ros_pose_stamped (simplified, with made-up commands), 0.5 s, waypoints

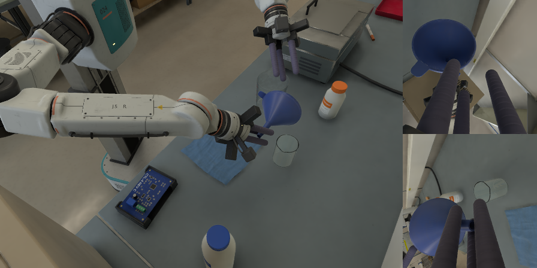R 743 -344 242, 66 43 -62, 8 -86 -50, 20. L 763 -196 338, 32 -82 -48, 86 3 52, 42. Camera 737 -787 803, -23 57 -79, 95 29 -7
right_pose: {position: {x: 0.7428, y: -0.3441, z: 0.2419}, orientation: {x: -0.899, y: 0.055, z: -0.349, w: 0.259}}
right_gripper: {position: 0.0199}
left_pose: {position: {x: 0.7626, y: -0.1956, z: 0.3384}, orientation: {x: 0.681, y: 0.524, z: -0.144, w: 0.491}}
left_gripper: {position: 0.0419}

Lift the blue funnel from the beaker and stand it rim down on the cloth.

right_pose: {position: {x: 0.7430, y: -0.3451, z: 0.2415}, orientation: {x: -0.901, y: 0.055, z: -0.346, w: 0.257}}
right_gripper: {position: 0.0137}
left_pose: {position: {x: 0.7541, y: -0.1743, z: 0.3513}, orientation: {x: 0.683, y: 0.523, z: -0.146, w: 0.489}}
